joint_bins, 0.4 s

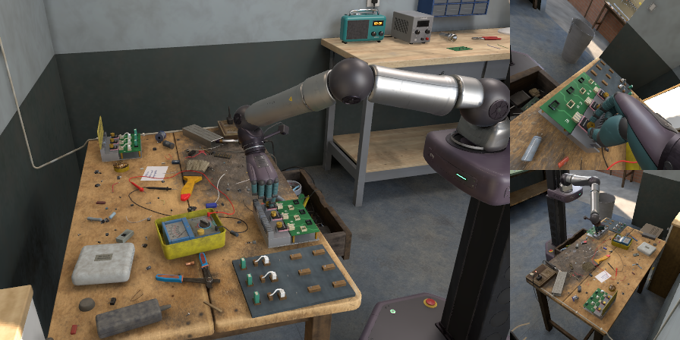R joints 6 78 -49 61 -106 -96 25, 555 -175 59, 0 0 -100, -12 99 0, 1, tips 13 36 125, 18 59 126, 7 45 70, -10 42 62, -22 41 56. Torso joints 692. Base. Camera 860 867 714, -22 -86 -46, -97 25 -1

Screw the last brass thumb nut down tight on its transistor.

128 128 128 128 128 128 128 18 127 114 131 125 141 131 128 128 128 128 128 128 128 128 128 128 128 128 128
